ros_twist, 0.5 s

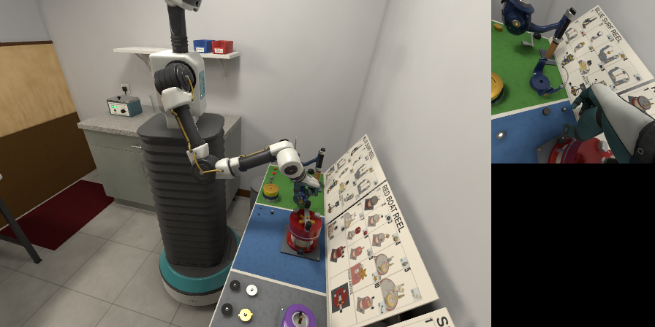R 518 -268 128, 2 -2 -100, 84 55 1, 21, tips 15 22 125, 15 73 125, 6 43 75, -10 40 67, -22 39 60. Base. Camera 334 -1015 712, -6 86 -51, 100 8 2

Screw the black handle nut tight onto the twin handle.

twist: {linear: {x: 0.007, y: 0.056, z: -0.096}, angular: {x: 0.03, y: 0.01, z: -0.55}}
gripper: {position: 0.021}
thumb: {thumb_x: 0.000, thumb_y: 0.000, thumb_z: 0.000}
index: {index_x: 0.000, index_y: 0.000, index_z: 0.000}
middle: {middle_x: 0.000, middle_y: 0.000, middle_z: 0.000}
ring: {ring_x: 0.000, ring_y: 0.000, ring_z: -0.002}
little: {little_x: 0.000, little_y: 0.000, little_z: 0.000}
cmd_vel: {linear: {x: 0.000, y: 0.000}, angular: {z: 0.000}}
